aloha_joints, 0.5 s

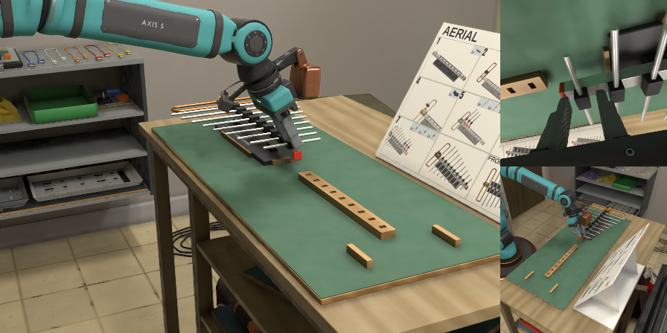R joints -5 2 104 -4 49 9, 760 45 78, 43 -2 -90, 5 100 0, 31. Base. Camera 145 -1099 502, 39 85 -35, 91 -42 -3
[-0.081, 0.028, 1.810, -0.069, 0.859, 0.162, 0.28, 0.000, 0.000, 0.000]

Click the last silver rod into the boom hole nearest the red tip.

[-0.097, 0.015, 1.737, -0.072, 0.946, 0.175, 0.28, 0.000, 0.000, 0.000]
